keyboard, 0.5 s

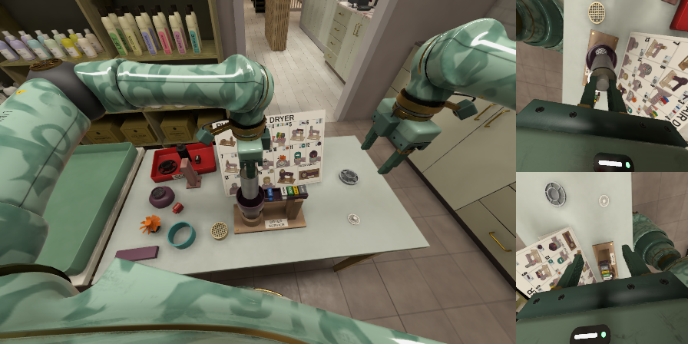R 284 306 285, -1 100 -1, 12 0 -99, 70. L -20 343 277, 0 100 0, -12 0 99, 20. Base. Head 12 52. Camera 640, 0 79 61, 100 0 0

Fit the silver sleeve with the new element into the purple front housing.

L> d1 f46 s3 x20
